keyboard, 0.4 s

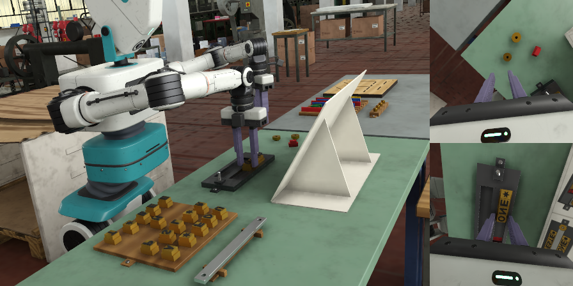R 51 471 1295, 0 100 0, 86 0 -51, 37. L 125 423 1597, 0 100 1, 43 1 -90, 38. Camera 496, -3 30 95, 99 10 0

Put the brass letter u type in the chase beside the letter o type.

R> r3 z2
